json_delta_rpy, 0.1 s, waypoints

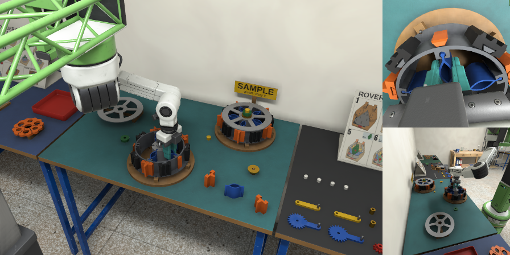R 620 -61 79, 0 0 -100, -96 28 0, 22. Base. Camera -287 -543 984, 73 32 -60, 40 -92 0

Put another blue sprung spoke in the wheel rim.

{"arm": {"position": {"x": -0.2, "y": 0.2, "z": -2.4}, "grip": 0.11}, "base": {"forward": -0.1, "left": 0.3, "turn_left": 0.0}}
